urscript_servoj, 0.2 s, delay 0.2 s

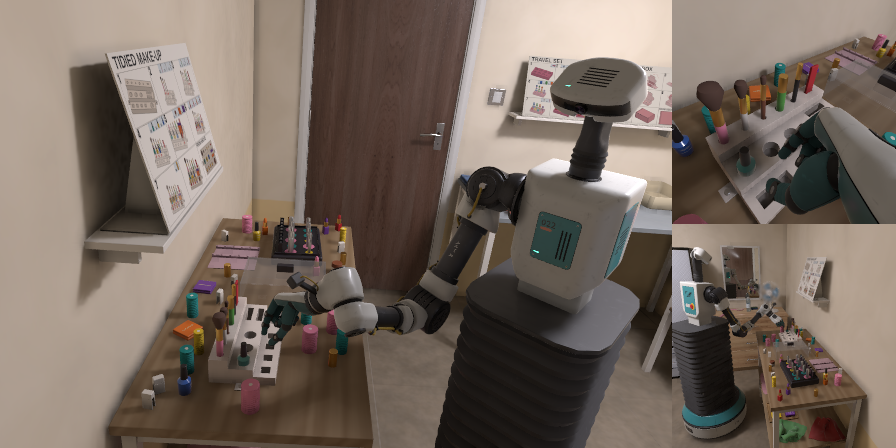R joints 23 8 96 -37 -95 103, 512 -406 104, 48 -16 -86, -26 -97 3, 14, tips 15 26 124, 15 67 125, 7 43 74, -10 40 66, -21 39 59. Torso joints 312. Base. Camera 1068 272 751, -68 -62 -39, -70 71 8
servoj([0.3987, 0.1352, 1.6726, -0.6524, -1.6611, 1.8006])
rq_move(218)
set_thumb([0.015, 0.026, 0.124])
set_index([0.015, 0.067, 0.125])
set_middle([0.007, 0.043, 0.074])
set_ring([-0.010, 0.040, 0.066])
set_little([-0.021, 0.039, 0.059])
set_torso([0.312])
set_base([0.000, 0.000, 0.0000])

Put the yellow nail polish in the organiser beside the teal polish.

servoj([0.3905, 0.1441, 1.6827, -0.6362, -1.6543, 1.8020])
set_ring([-0.010, 0.040, 0.065])
set_little([-0.022, 0.039, 0.059])
set_base([-0.001, -0.005, -0.0071])
